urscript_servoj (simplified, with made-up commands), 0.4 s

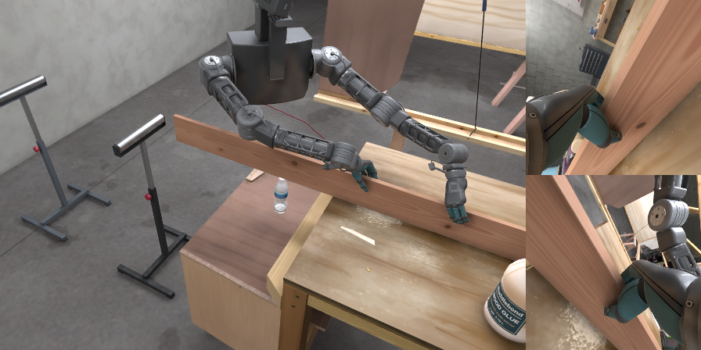R joints 77 -11 -82 44 112 -61 -105, 548 245 1101, 33 37 -87, -75 66 0, 13, tips 15 31 124, 21 59 125, 5 59 125, -12 59 121. L joints 59 34 -26 44 55 -53 -65, 769 485 1098, 34 38 -86, -74 67 0, 13, tips 15 -31 124, 20 -59 125, 4 -60 125, -13 -60 121. Torso joints 496. Base. Camera 1569 -411 2079, -75 19 -63, 23 97 2
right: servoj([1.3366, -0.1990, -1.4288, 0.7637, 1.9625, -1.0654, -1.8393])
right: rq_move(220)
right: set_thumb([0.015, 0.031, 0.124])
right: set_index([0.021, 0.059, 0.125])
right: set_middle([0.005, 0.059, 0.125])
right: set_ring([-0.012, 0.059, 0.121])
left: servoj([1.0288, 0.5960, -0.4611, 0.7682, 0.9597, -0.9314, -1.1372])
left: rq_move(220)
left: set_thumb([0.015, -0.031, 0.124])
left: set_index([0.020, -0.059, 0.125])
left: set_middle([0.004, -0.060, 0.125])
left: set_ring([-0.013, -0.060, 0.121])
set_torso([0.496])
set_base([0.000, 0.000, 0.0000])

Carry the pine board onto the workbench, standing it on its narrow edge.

right: servoj([1.3225, -0.2036, -1.4282, 0.7511, 1.9560, -1.0547, -1.8524])
right: rq_move(255)
right: set_thumb([0.019, 0.066, 0.108])
right: set_index([0.020, 0.039, 0.117])
right: set_middle([0.005, 0.051, 0.121])
right: set_ring([-0.011, 0.052, 0.119])
left: servoj([1.0260, 0.5887, -0.4606, 0.7500, 0.9611, -0.9128, -1.1495])
left: rq_move(255)
left: set_thumb([0.014, -0.065, 0.109])
left: set_index([0.020, -0.041, 0.117])
left: set_middle([0.004, -0.051, 0.121])
left: set_ring([-0.013, -0.054, 0.118])
set_torso([0.497])
